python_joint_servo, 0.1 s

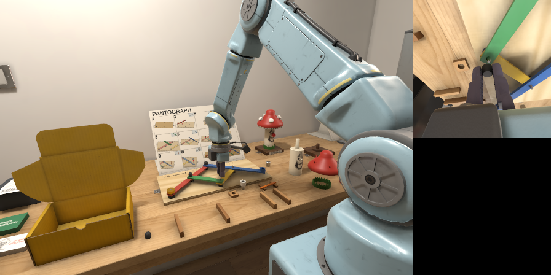R joints 90 44 11 113 -25 29 -73, 122 -467 68, 0 0 -100, -1 -100 0, 15. Torso joints 511. Base. Camera 377 144 403, -30 -91 -29, -94 33 -5
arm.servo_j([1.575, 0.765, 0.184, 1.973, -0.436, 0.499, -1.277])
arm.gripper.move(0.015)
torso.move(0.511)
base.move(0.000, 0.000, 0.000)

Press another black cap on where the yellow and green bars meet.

arm.servo_j([1.570, 0.776, 0.182, 1.958, -0.436, 0.501, -1.276])
arm.gripper.move(0.000)
